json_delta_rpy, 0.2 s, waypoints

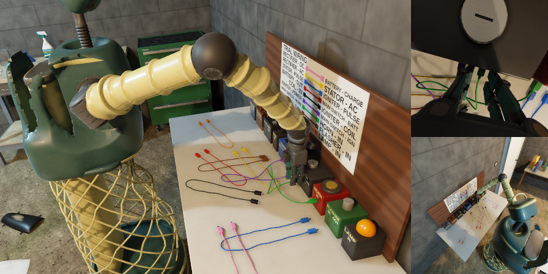R 776 -340 63, 0 0 -100, 2 -100 0, 30. Base. Camera 355 -1246 850, 8 86 -51, 99 -14 -9

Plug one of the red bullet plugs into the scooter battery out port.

{"arm": {"position": {"x": -2.1, "y": 1.5, "z": 8.5}}}
